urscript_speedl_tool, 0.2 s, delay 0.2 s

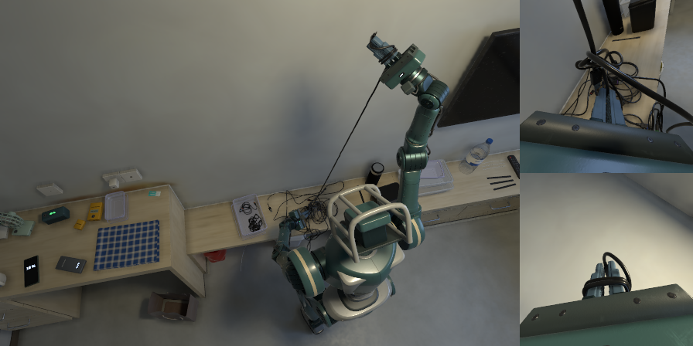R 258 635 751, -74 -40 54, 43 -90 -8, 9. L 147 1872 809, 63 48 61, 36 52 -77, 4. Base. Camera 1998, -6 86 50, 100 7 0

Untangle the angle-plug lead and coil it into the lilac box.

speedl(in_tool([0.000, 0.000, 0.000, 0.00, 0.00, 0.00]), a=5) # right
rq_move(255) # right
speedl(in_tool([-0.016, 0.021, 0.008, -0.10, -0.23, 0.03]), a=5) # left
rq_move(255) # left
set_base([0.000, 0.000, 0.00])
